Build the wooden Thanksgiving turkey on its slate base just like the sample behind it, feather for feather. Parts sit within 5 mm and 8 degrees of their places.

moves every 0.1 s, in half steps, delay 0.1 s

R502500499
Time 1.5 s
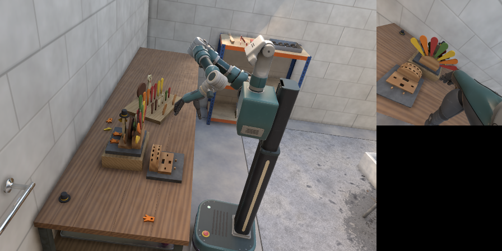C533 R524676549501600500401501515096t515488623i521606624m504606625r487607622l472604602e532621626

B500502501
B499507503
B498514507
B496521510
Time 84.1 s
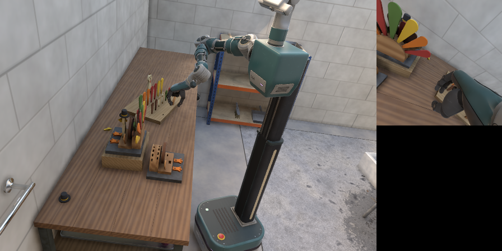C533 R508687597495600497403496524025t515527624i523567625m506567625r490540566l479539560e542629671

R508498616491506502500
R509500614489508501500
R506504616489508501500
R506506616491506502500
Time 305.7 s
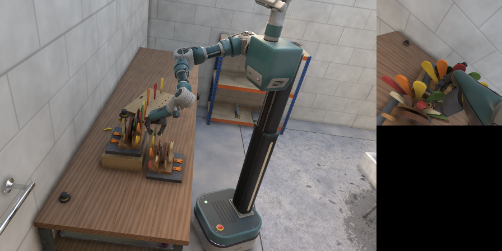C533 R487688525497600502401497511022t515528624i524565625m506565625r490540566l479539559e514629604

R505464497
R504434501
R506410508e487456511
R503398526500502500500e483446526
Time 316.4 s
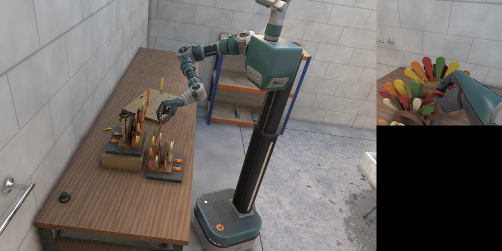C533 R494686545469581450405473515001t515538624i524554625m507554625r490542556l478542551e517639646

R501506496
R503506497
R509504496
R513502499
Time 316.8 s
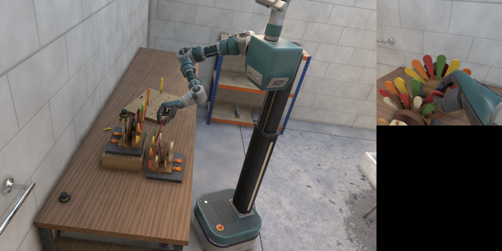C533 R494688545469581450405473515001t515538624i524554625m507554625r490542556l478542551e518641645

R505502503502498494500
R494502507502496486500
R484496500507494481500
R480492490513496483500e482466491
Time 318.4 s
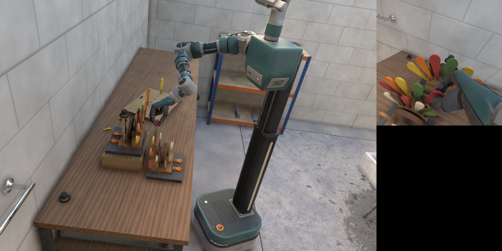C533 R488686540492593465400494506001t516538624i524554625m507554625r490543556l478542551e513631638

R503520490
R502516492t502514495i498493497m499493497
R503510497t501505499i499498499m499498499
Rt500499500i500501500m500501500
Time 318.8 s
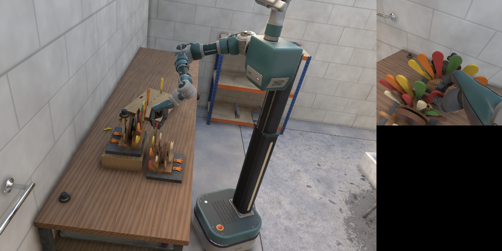C533 R488690539492593465400494506001t516538624i524555625m507554625r490543556l478542551e513633636

Rt500499500i500501500m500501500
Rt500498500i500502500m501502500
Rt500498500i500502500m500502500
Rt500495500i500506500m500507500r500499501l500499501
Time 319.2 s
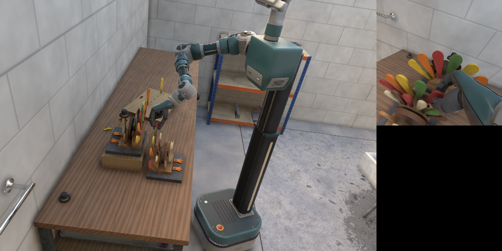C533 R488690539492593465400494507006t516536624i524557625m507556625r490543556l478542551e513634636

Rt500493500i500508500m500509500r500499502
Rm499507500r500498506l500499504
Rr500499504l501499503
Rr500498504l501499506
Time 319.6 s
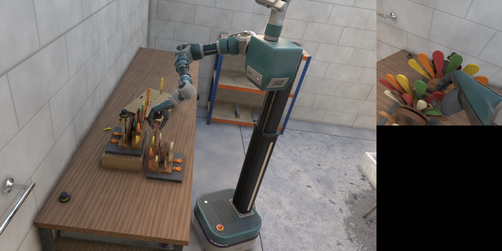C533 R488690539492593465400494506020t515529624i524565625m507565625r490541560l478540553e513634636

Rr500498503
Rr500499503l501500504
hold
Rr500500502
Rr500501502
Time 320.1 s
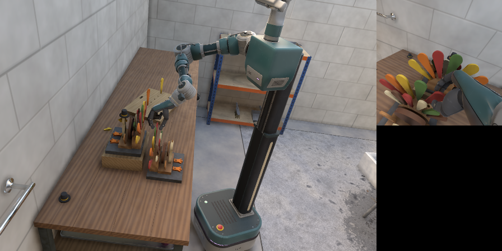C533 R488690539492593465400494507021t515528624i524565625m506565625r490539564l479540559e513634636

hold
hold
R504478507t500498500i500502500m500502500e495484509
R506454516e493470519
R506426531m500502500e493458535
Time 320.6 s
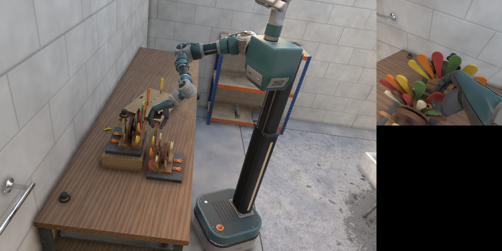C533 R488688539492593465400494506023t515528624i524566625m506566625r490540566l479540559e513633637

R509414542502502499500e495454542
R505410557504504499500e499448551
R502418571506506500500
R495434586509506498500
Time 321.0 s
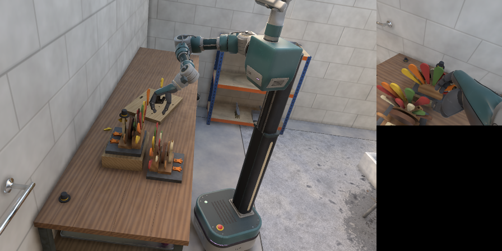C533 R489671549492594466401494508026t515527624i524567625m506567625r490540566l479540559e512624645

R493448595509506498500
R489464603509508498500
R488478607509508498500e539472585
R484490605511508499500e544474584
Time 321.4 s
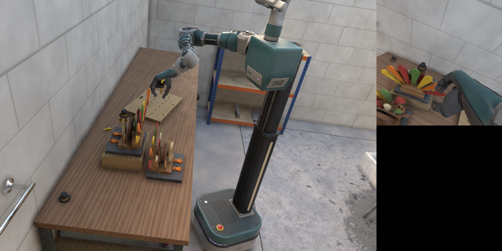C533 R487662569491596472401495513026t515527624i524567625m506567625r490540566l479540559e516617661

R482500605511508499500e548478581
R482508607511510497500
R482512607511510497500
R482518605511510497500
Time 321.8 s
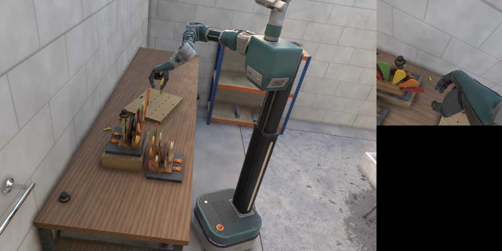C533 R483662591491597479402495519026t515527624i524567625m506567625r490540566l479540559e525612677

R480522604511510497500
R478526604511510497500
R478528604511510497500
R479532602511510497500
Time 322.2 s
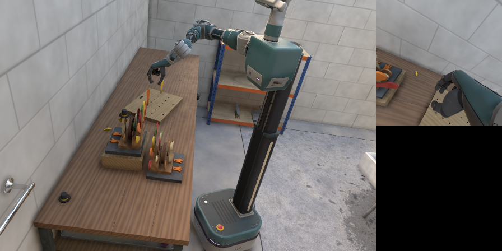C533 R478667613492599487403496525026t515527624i524567625m506567625r490540566l479540559e536611689

R479534600511510499500
R479538600509510498500
R479542600509508498500
R480544598509508496500
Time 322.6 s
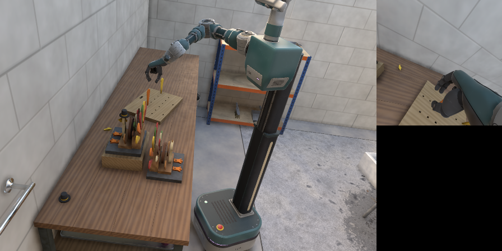C533 R473675633494600493405496531026t515527624i524567625m506567625r490540566l479540559e545610696

R478546596509508498500
R477552591507508498500
R481558586506506500500
R486558569504504499500
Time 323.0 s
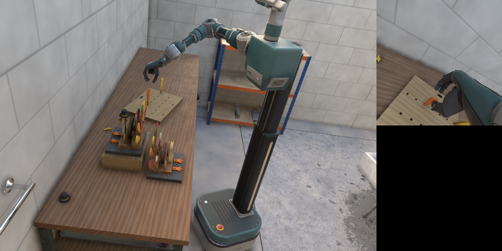C533 R468685653496600499407497536026t515527624i524567625m506567625r490540566l479540559e550610699

R491556547
R494544521502502501500
R498532506e486506492
R502516499e491498495
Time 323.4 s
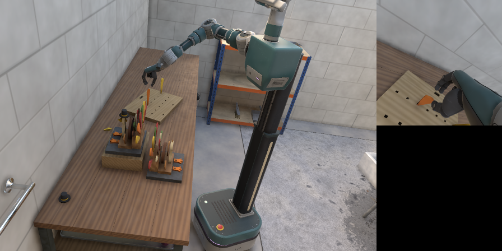C533 R465695661496600501407496537026t515527624i524567625m506567625r490540566l479540559e550611699

hold
R505498497500500500500
hold
R502498499
hold
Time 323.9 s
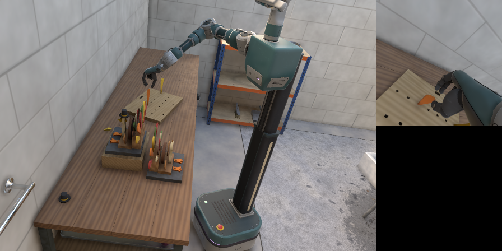C533 R466697662496600501407496537026t515527624i524567625m506567625r490540566l479540559e549611698

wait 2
R501528498
R498554499t500502500i500498500m500498500
R498562499t500506499m500498499
R500544500t500502500m500498500
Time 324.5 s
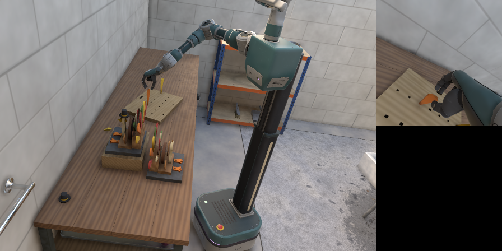C533 R465702662496600501407496537025t515527624i524567625m506567625r490540566l479540559e547613697

R504522501t500505499i500497499m500498499r500500499
R504508499t500498500i500499500m500499500r500500501
Rr500500501
Rt500500501i500499501m500499501
